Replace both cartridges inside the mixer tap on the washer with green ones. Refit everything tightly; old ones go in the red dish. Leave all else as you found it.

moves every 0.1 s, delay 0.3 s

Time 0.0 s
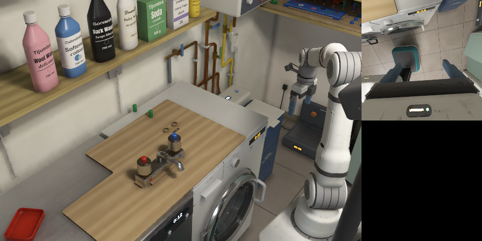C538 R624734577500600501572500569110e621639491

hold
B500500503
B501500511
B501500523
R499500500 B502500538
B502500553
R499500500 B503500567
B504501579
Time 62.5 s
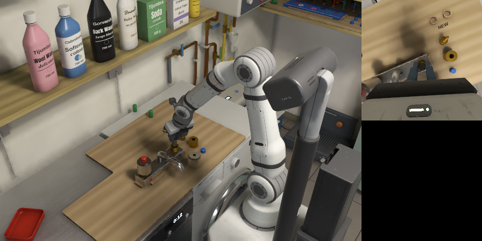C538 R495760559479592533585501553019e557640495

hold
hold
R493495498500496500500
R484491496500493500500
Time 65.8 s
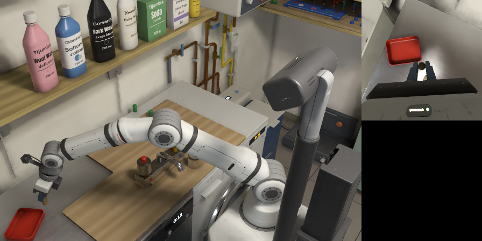C538 R379764480462592505514500599019e491684477

R487505478499492500500
R494503488500494500500
R498501496
hold
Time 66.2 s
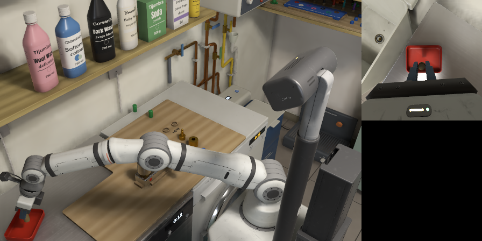C538 R368767464461592500500500600019e483701470

hold
hold
R500501500
R500503500
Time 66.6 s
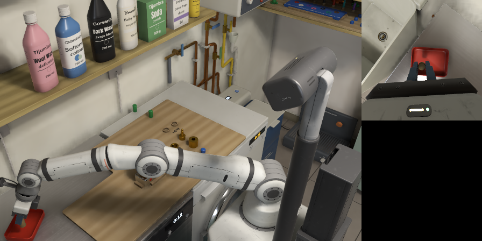C538 R366768461461592498495500600019e481705469

R500505500
R500505501
R500506501
R500506500
R500506500
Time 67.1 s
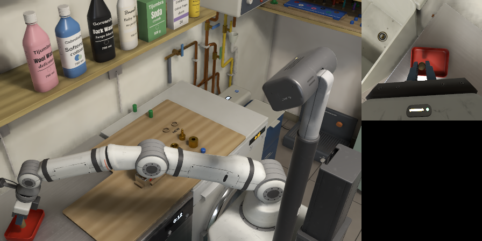C538 R366769461461592498495500600019e481705469

R500505500
R500506500
R500506500
R500506500
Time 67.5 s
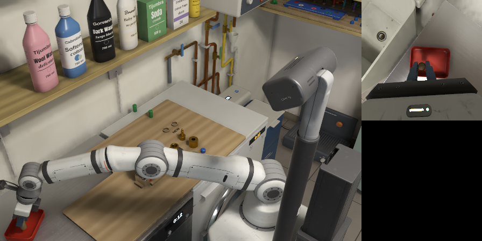C538 R366772461461592498495500600019e481706470

R500506500
R501506500
R501506500
R500505500
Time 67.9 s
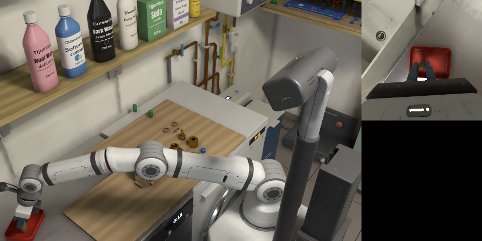C538 R366774461461592498495500600019e481707470

R500505500
R500506500
R500505500
R500500500
